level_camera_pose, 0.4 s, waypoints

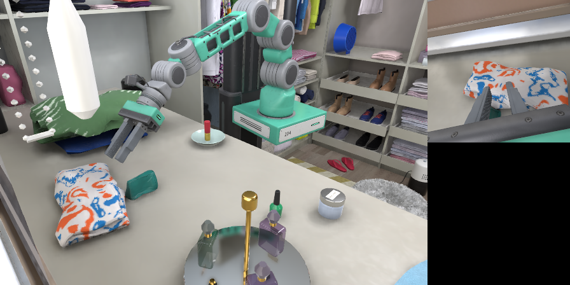R -248 363 653, -47 60 -65, -81 0 59, 30. Camera 475, 0 45 89, 100 1 0
R438591413453560435419500559030

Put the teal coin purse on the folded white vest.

R460595426449560438423500563079
